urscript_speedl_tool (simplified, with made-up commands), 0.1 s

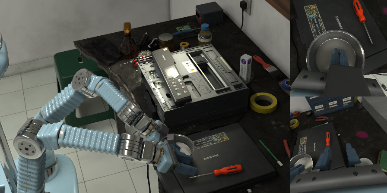R 64 1102 1041, 80 57 16, 20 0 -98, 42. L 24 1223 1235, 68 72 -13, -18 0 -98, 6. Camera 1298, -4 62 79, 100 7 0

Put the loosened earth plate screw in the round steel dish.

right: speedl(in_tool([0.000, 0.000, 0.000, 0.00, 0.00, 0.00]), a=5)
right: rq_move(141)
left: speedl(in_tool([0.000, 0.000, 0.000, 0.00, 0.00, 0.00]), a=5)
left: rq_move(201)
